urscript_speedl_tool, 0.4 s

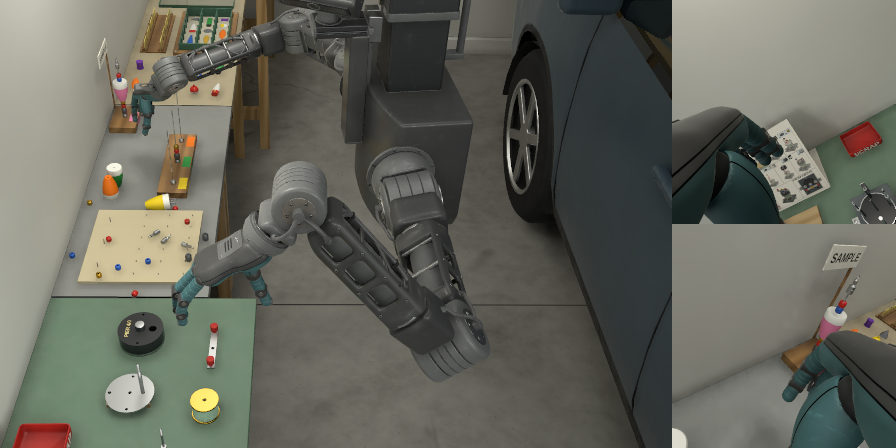R -487 1230 1832, -21 97 -14, -53 1 85, 37, tips 15 11 125, 15 82 125, 7 43 74, -10 40 66. L -129 837 800, 0 100 0, 99 0 15, 96, tips 15 12 123, 21 -106 124, 4 -106 125, -13 -107 122. Base. Camera 1389, 2 65 76, 100 -4 0

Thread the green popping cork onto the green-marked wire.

speedl(in_tool([0.094, -0.056, 0.155, 0.00, -0.02, 0.00]), a=5) # right
rq_move(157) # right
set_thumb([0.000, 0.000, 0.000]) # right
set_index([0.000, 0.000, 0.000]) # right
set_middle([0.000, 0.000, 0.000]) # right
set_ring([0.000, 0.000, 0.000]) # right
speedl(in_tool([0.000, 0.000, 0.000, 0.00, 0.00, 0.00]), a=5) # left
rq_move(0) # left
set_thumb([0.000, 0.000, 0.000]) # left
set_index([0.000, 0.000, 0.000]) # left
set_middle([0.000, 0.000, 0.000]) # left
set_ring([0.000, 0.000, 0.000]) # left
set_base([0.000, 0.000, 0.000])
